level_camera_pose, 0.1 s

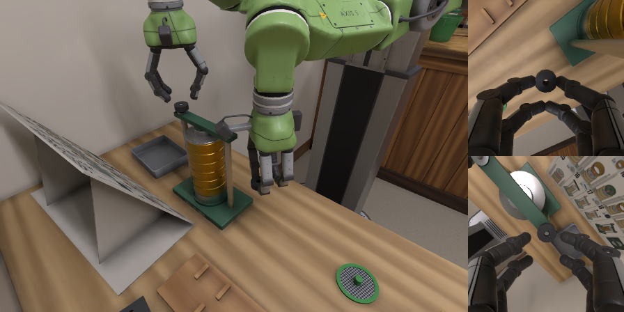R -119 204 500, 0 100 1, -99 0 -15, 38, tips 18 -27 147, 18 27 147, -18 27 147, -18 -27 147. L 55 323 351, 1 100 1, -20 -1 98, 24, tips 19 19 146, 18 -21 146, -18 -7 142, -18 6 142. Camera 464, -2 60 80, 100 3 0
R470551375500600501401500485038t500500500i500500500m500500500r500500500 L514581338501600501480499598024t500500500i500500500m500500500r500500500

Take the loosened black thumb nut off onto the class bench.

R470551375500600500401500485038i500500499m500500499r500500499 L514596334501600500488500599009t500486495i500519493m500505498r500495498
